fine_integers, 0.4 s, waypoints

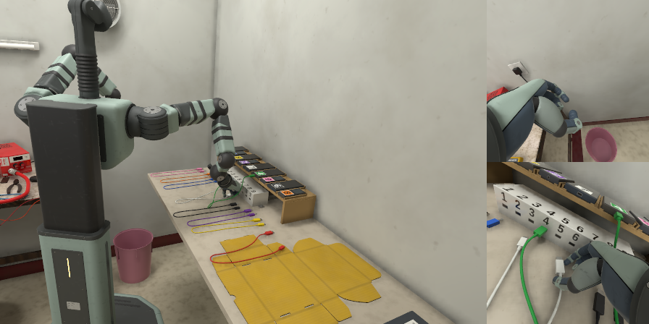R 321 -477 13, 37 22 -90, 49 -87 -1, 16, tips 13 19 104, 12 60 105, 5 36 63, -8 34 56. L 596 134 201, 41 -29 -87, -58 -82 0, 11, tips 15 -23 90, 14 -56 91, 6 -36 62, -8 -34 55. Base. Camera -1002 -581 647, 94 4 -33, 7 -99 8
32076,-47669,1253,-28588,-7461,-6444,1643,1251,1899,10432,1229,5973,10522,523,3633,6252,-835,3378,5564,59604,13362,20105,27583,-8721,7365,1087,1452,-2283,9029,1448,-5641,9142,563,-3620,6189,-834,-3387,5521,0,0,0

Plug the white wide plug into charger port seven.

32279,-47611,1261,-25223,-13542,-5823,1654,1287,1892,10440,1210,5980,10523,582,3636,6216,-888,3374,5530,59567,13371,20128,27577,-8713,7355,1119,1457,-2199,9032,1452,-5584,9135,562,-3630,6169,-836,-3348,5505,-1,-8,2
